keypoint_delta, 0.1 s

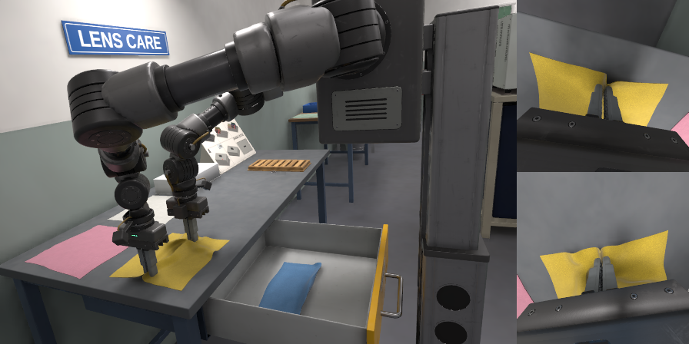R -236 433 892, 0 100 0, 92 0 -39, 3. L -310 433 731, 0 100 0, -92 0 40, 5. Base. Camera 1288, -3 28 96, 99 10 0

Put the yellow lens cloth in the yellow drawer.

R500488501496500501505500497 L500488500505500498496500502 B500500500
